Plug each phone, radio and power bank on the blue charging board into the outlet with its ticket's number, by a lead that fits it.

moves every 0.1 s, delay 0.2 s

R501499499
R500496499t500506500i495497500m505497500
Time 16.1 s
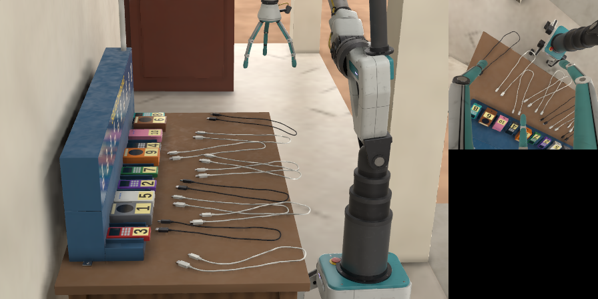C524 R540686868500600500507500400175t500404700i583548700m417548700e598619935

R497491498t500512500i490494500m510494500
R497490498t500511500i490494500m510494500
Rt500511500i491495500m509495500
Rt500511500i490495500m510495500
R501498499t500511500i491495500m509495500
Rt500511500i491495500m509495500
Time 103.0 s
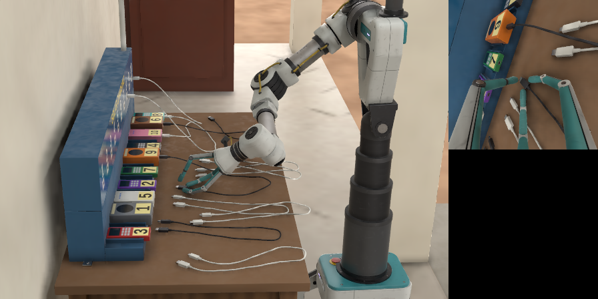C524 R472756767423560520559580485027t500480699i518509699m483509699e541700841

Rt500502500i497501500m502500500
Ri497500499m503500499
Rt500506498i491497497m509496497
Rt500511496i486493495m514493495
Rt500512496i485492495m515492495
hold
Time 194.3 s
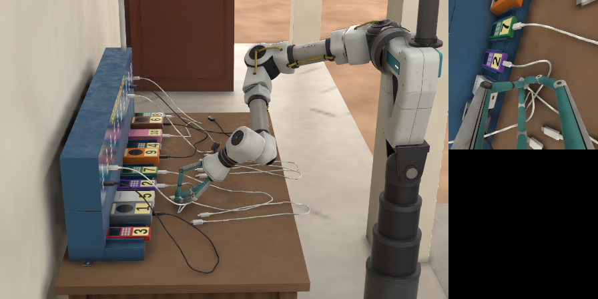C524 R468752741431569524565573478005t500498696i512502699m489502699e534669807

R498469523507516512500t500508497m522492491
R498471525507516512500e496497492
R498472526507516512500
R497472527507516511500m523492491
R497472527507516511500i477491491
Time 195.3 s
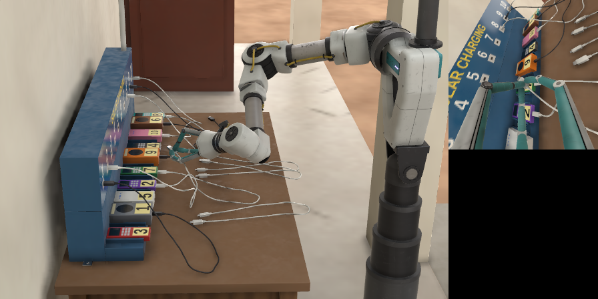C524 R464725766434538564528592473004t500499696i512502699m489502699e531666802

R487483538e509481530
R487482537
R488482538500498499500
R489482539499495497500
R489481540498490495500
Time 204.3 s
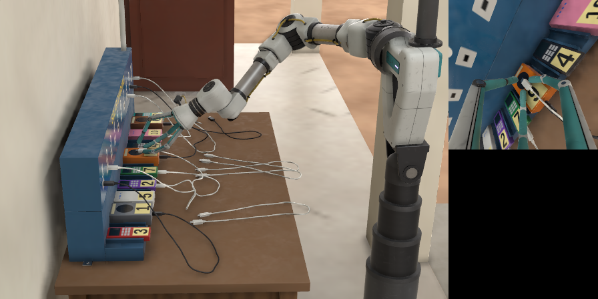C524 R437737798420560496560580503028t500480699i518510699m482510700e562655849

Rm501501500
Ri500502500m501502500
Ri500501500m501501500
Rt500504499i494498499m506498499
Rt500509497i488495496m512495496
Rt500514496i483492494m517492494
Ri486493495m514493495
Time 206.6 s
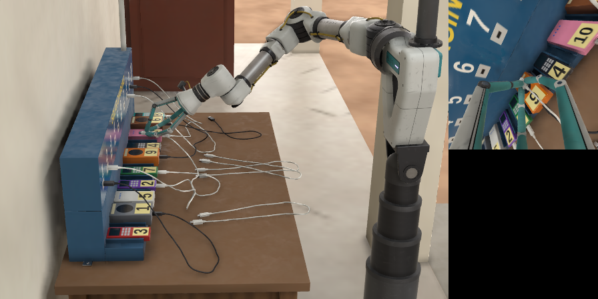C524 R440725806420560497560580502006t500495695i512502697m488502697e569649855

R483469525i482496493
R482476515
R483483507
R489490502
hold
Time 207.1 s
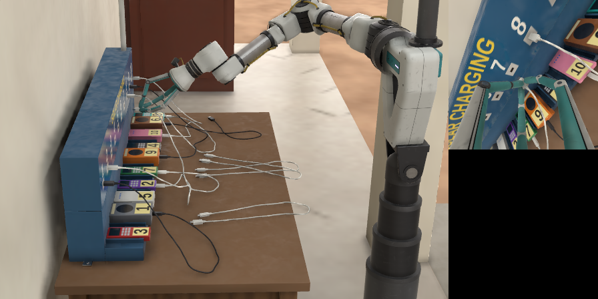C524 R433711820420561498560580502006t500495695i512502697m488502698e572642857

hold
hold
hold
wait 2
R498500499
R494500499m519497493
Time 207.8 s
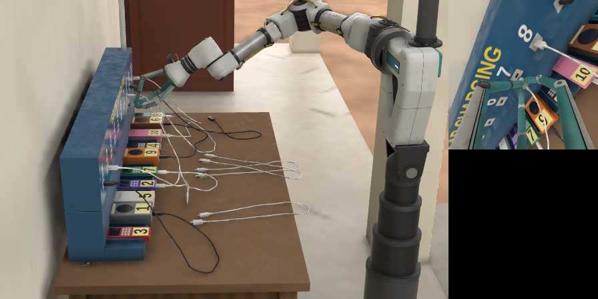C524 R430709821420561498561580502006t500495695i512502697m488502698e570641856

R492500499
R492499498
R494498499
R495498499e492495495
R495498498e493496495
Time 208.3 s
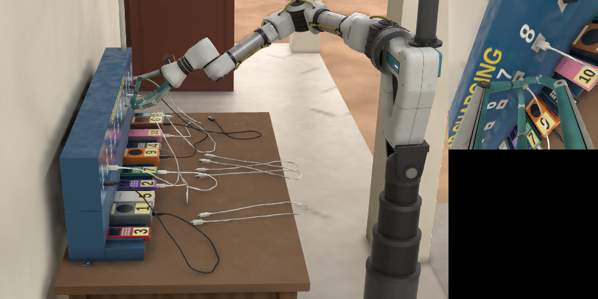C524 R427709821420561498561580502006t500495695i512502697m488502698e568641854

R495497498e494498496
R496498499500500500500t500501500i481495493m519495493
hold
hold
hold
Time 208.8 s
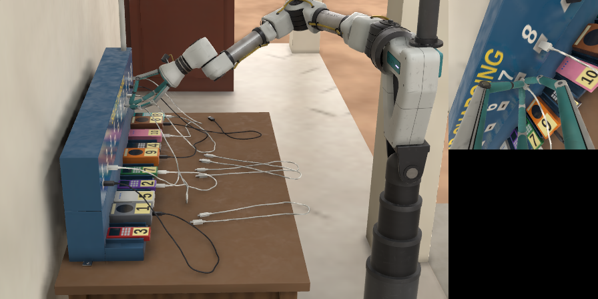C524 R426709820421561498561579502006t500496695i512503697m488503698e566640853

hold
Rt500502499i479493491m522493491
R497498499500500500500t500504498i477492490m524492490
R496496499500500496500i476492490
R495495499500500495500t500503499e492491493
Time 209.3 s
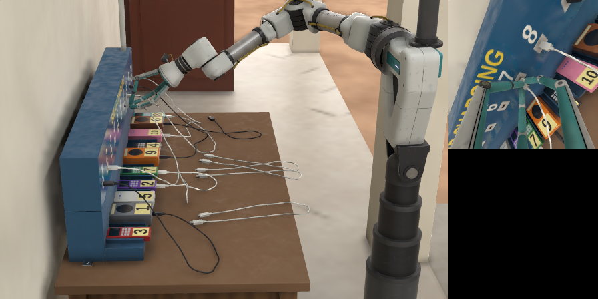C524 R426709820421561498561579502005t500497694i511503697m488503697e566640853

R496498498500500502500
R498502499500500509500m525492489
R497502500500500504500
R495497500501500495500m525492490e491496494
R494496498500500498500m524493490e496504497
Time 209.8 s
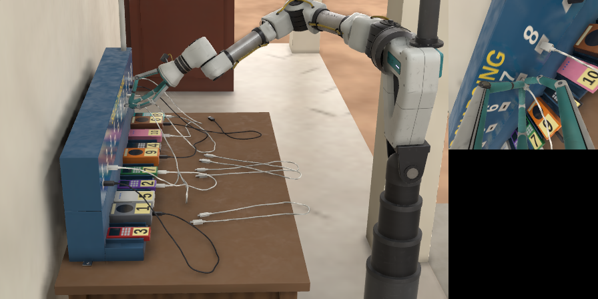C524 R426709821420559498559581502005t500497694i511503697m488503697e566640853

R497501498500500506500t500501500m523492491e504518503
R496501499500500503500i475491490m524491490
R495497499500500495500m525491490
R495495498500500498500i475492490m525492490
R498500498500500507500
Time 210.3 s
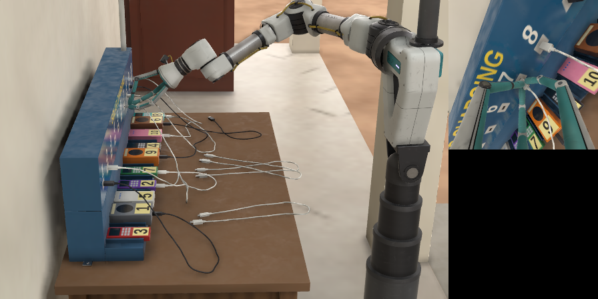C524 R425709821420560498560580502005t500497694i511503697m488504697e566643853

R498502499500500507500
R497499499500500500500
R498497499
R501499499
hold
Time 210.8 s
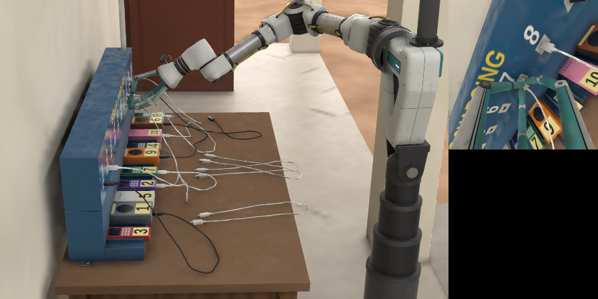C524 R424709820420560498560580501005t500498694i511504697m488504697e566643853

Rm525493490
Ri475493490
hold
hold
R501498499
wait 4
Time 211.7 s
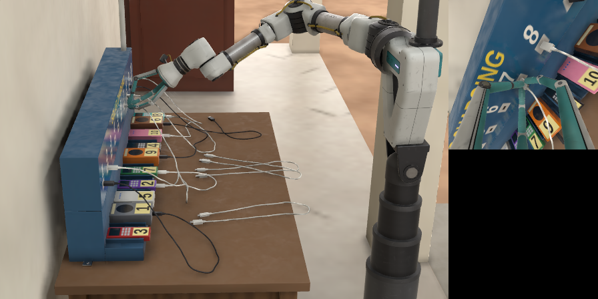C524 R425709820420560498560580501005t500497695i511503697m488503697e566642853

Ri475494490m526494490
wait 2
Ri482495493m518495493
Rt500501500i495499499m505499499
Rt500499500i501500500m499500500
Rt500498500i501501500m499501500
R501499499t500497500i501501500m499501500
Rt500497500i501501500m499501500
Rt500497500i502501500m498501500
hold
R504497499t500494502i501502500m499502500
R512492499t500492503i502503501m499503501
R523486500t500492503i502504501m499504501
R538483501t500494502i502503501m499503501
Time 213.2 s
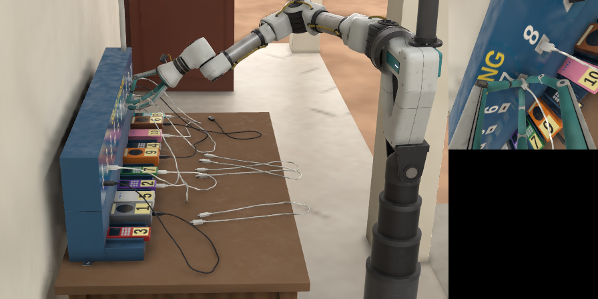C524 R425709820420560498560580501016t500490695i515506698m484506698e566642853

R550485500t500496502i501502501m499502501
R557491492t500503500i494497499m506497499
R558499480500499499500t500501501i499500501m501500501
R550507464t500506498i493496498m507496498
R541512452500498500500t500499501i502501501m498501501
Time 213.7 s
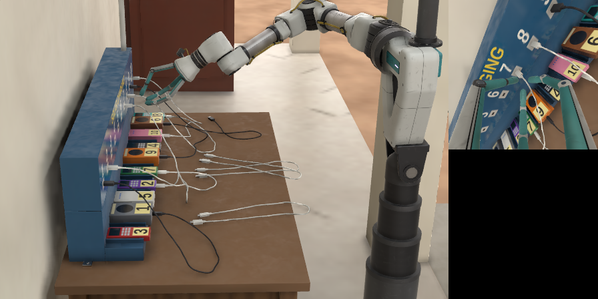C524 R441704820420560498560580501024t500481699i516509699m484509699e580642861

R533515444500498500500t500498501
R531517441500498500500t500497501e486504494
R530517440500498500500
R529517440500497500500
R529518441
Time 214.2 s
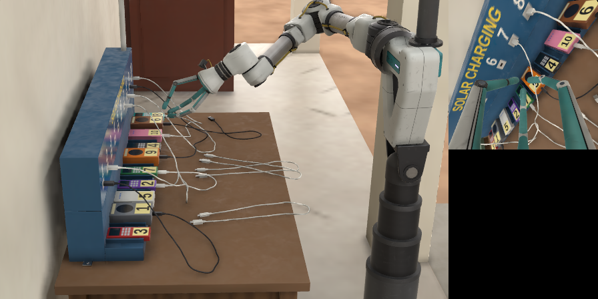C524 R459709800420560497560580503023t500482700i516509700m485509700e582645862

R529518441500498500500
R529517441500498500500
R529517441500498500500e466511477
R529517441500497500500
R529518441
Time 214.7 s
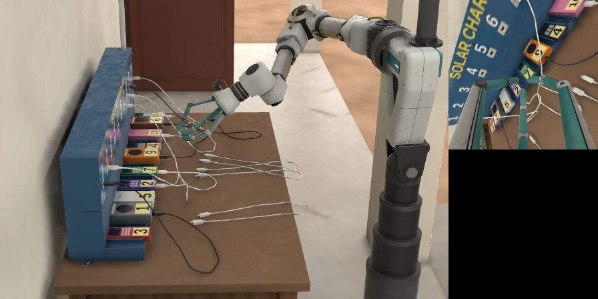C524 R472718774420560494560580505023t500482700i516509700m485509700e569649855

R528519441500498500500
R526522442500498500500
R521530445500498500500
R514537450500498500500e472528458
R506542459500498500500
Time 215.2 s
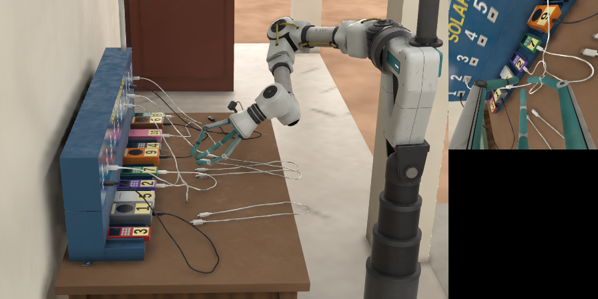C524 R483726748421560491560580507023t500482700i516509700m485509700e552658839

R501541468
R499536477
R499527483
R500515490
hold
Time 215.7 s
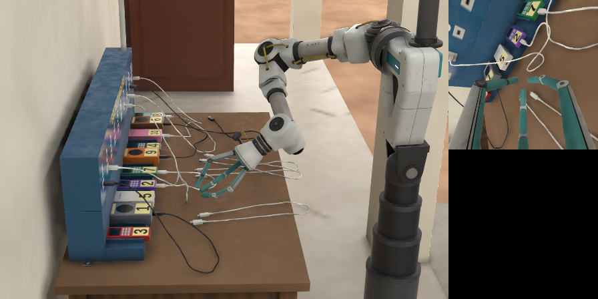C524 R486744730421560490560580508023t500482700i516509700m485509700e542670822

hold
hold
R505504497500492500500
R508509494500486500500
R510515494500483500500
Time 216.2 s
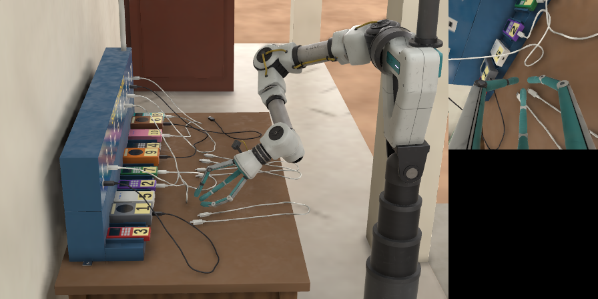C524 R486748728421560489560580508023t500482700i516509700m485509700e541673820

R509517494500485500500
R507516496500490500500
R504513498e507507507
R502509499e508510506
R501505499e508510505
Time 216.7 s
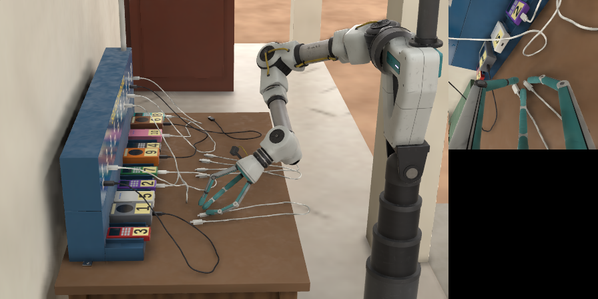C524 R489754725425560474557580520023t500482700i516509700m485509700e545673825

Re506506504
hold
Ri500502500m499502500
Rm499503500
Ri500503500
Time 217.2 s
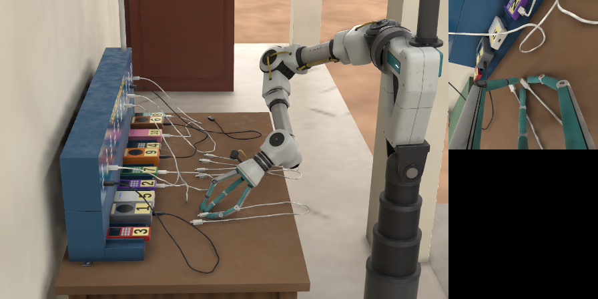C524 R489757724425560473557580521022t500482700i516507699m484507699e547676826

hold
Ri501503501m499503501
R501499499t500503500i498501501m501501501
Rt500502499i498500500m502500500
Rt500507498i492496498m508497498
Rt500511497i486493495m515493495
Rt500512496i484491494m516491494
Ri486494495m513493495
Rt500494504i502505502m498505502
R501500499t500493504i498503501m502503501
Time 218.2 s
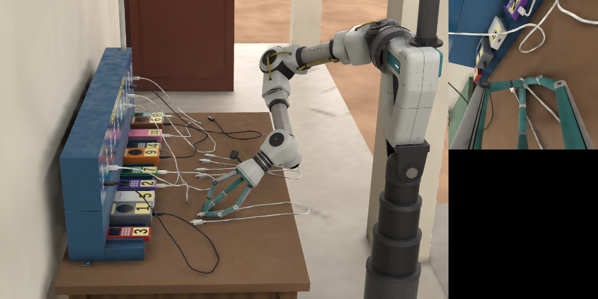C524 R489757724425560473557580521005t500495696i510502698m490503698e547676826

R501502499t500500501i491499497m509498497
Rt500509496i484492494m516492494
Rt500510495i483492493m517492493
Rm516494494
R501499500t500503499
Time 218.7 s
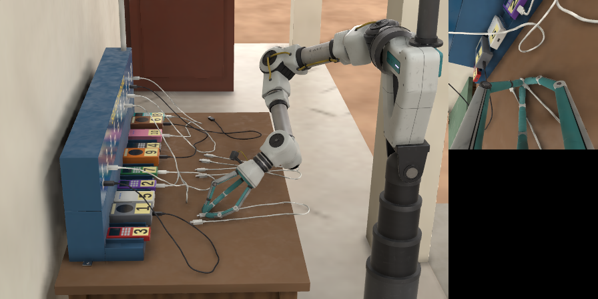C524 R489758724425560473557580521005t500495697i510502698m489503698e547677826

Rm516495494
hold
R501499499
Ri483496494
hold
R501499498m517496494
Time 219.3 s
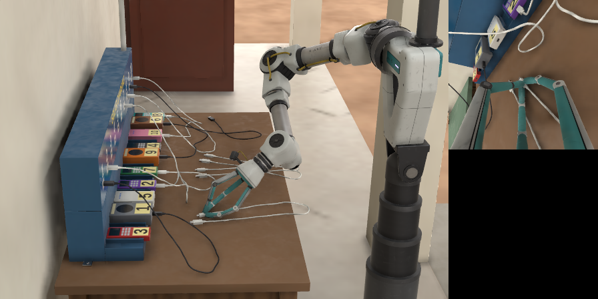C524 R489758725425560473557580521003t500497696i510501698m490502698e547677826

hold
hold
hold
R499491499t500504498i480494492m519494492
R496482499500502500500t500506498i478493491m521493491
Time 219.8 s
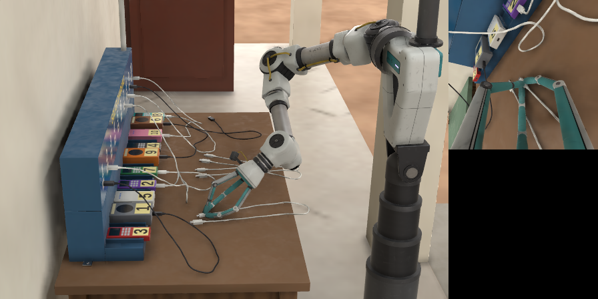C524 R489758724425560473557580521003t500497696i510501698m490502698e547677826

R487475499500506500500m522493491
R477474498500511500500
R464476497500516500500
R456481497500518500500
R454487497501518500500i477494491
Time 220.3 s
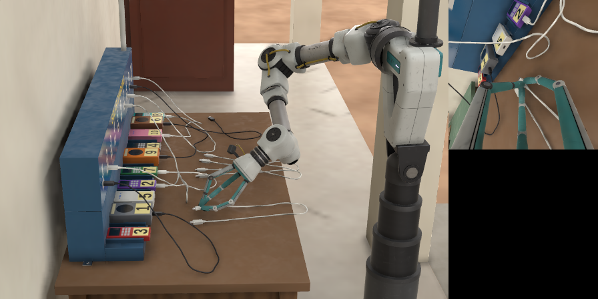C524 R485751724423560477558580517002t500498696i510501698m490502698e545674824

R457492498501515500500e484497472
R466496498500511500500m523494491e488497479
R474498499
R486498499
R494498500i477494490
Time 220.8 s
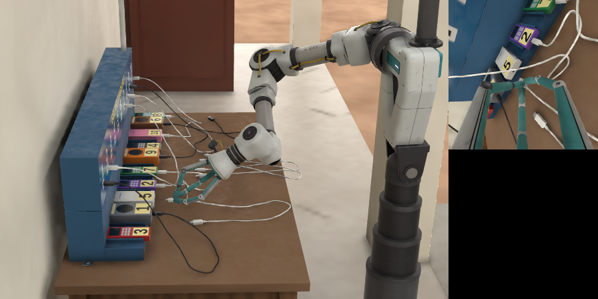C524 R466746725421561496561579503002t500498696i510501698m490502698e538673812

Rt500504498
hold
hold
R498499500t500506498i475493489m526492489
R495499500499500501500t500507498i474493489
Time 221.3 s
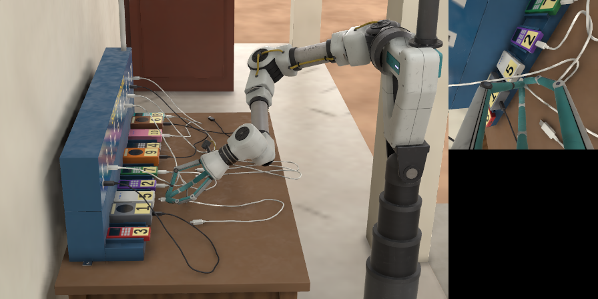C524 R462746725420561498561580501002t500498695i510501698m490502698e537673811

R493498500
R493498499499500500500t500509496i475490489m523492490
R494498499
R495498498t500509496m524493490
R495498499i476487489
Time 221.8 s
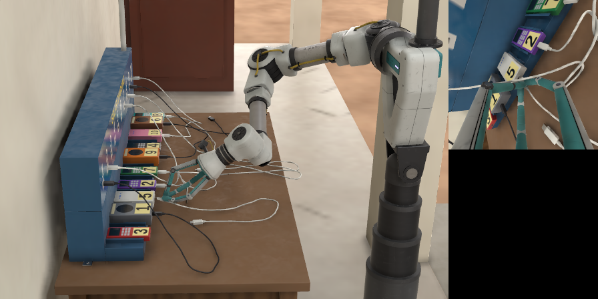C524 R459746725420560497560580501000t500501695i508503698m492497697e537673811

R494498499
R493498499t500508497
hold
Rt500508497i476485488
hold
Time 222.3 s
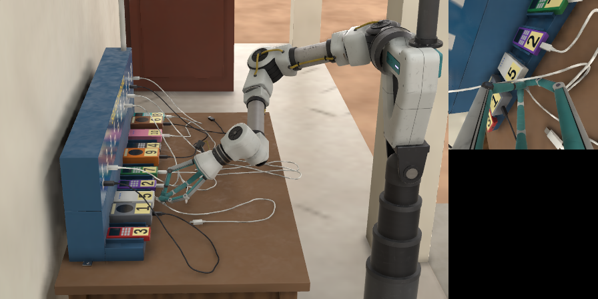C524 R457746725421561497561580501000t500501694i507504698m492497697e536672810

hold
hold
hold
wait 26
R502503499
R503507500
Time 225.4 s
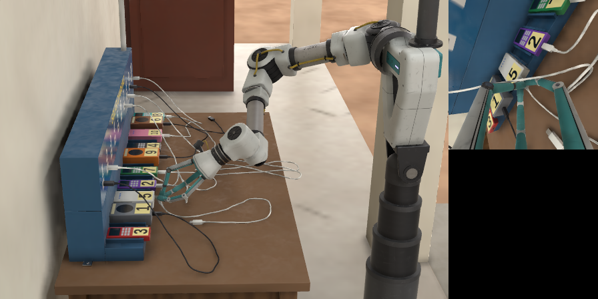C524 R456746725420560497560580500000t500501695i507504698m492496697e536672810

R505510500
R507510500t500509496
R509509499
R509507499
R506504499
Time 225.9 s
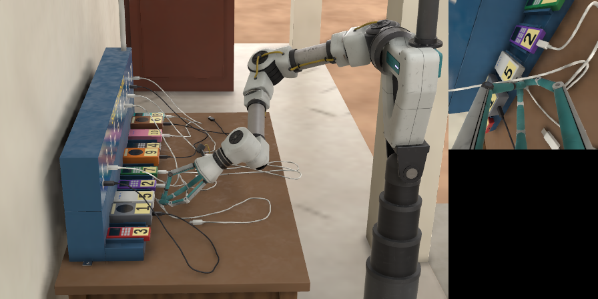C524 R458749725420560497560580500000t500501695i507504698m492496697e537674810

hold
hold
hold
R501499499
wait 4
R510499500501498500500
R519499500501495500500
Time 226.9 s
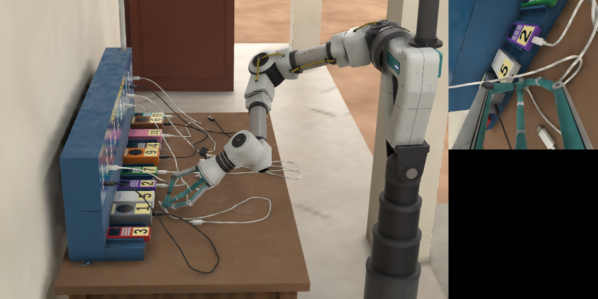C524 R459751725420560497560580500000t500501695i507504698m492496697e537676810

R527500500501493500500
R529502498501492501500
R521507497
R511511497m523493490
R503509498500499500500t500502499i483491492m516497494
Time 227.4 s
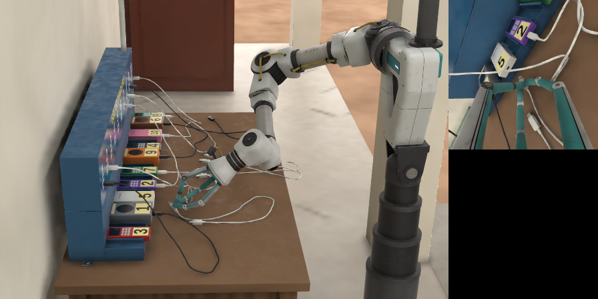C524 R468752725421560491560580507000t500501695i507504698m492496697e539676814

Rt500490503i498499498m502505500
R501500499t500482505i508505501m492511503
Rt500482505i509506502m491511503
Ri507505502m494510502
hold
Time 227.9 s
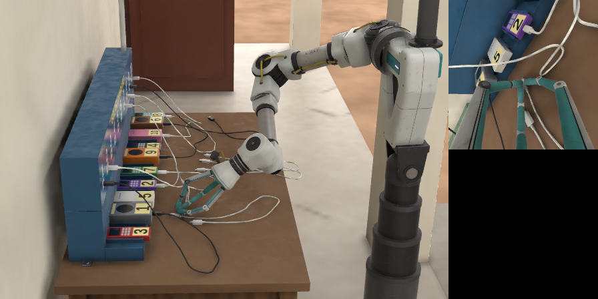C524 R470755724421560490560580507012t500487699i511506698m488503699e540678814

Rm500503500
R501497499m500503500
R502491499m500503500
R506485500m500503500
R517483500e500492507
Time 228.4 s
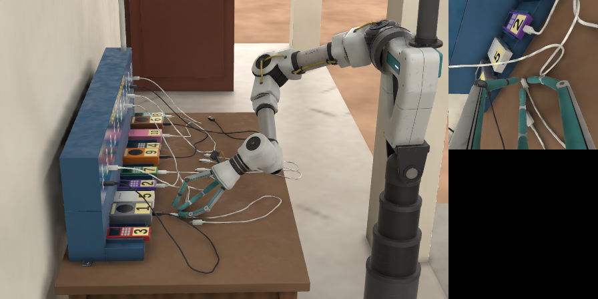C524 R470755724421560490560580507023t500482700i516509700m484508699e540678814

R528486500m500499500
R532491500
R528494500
R518497500
hold
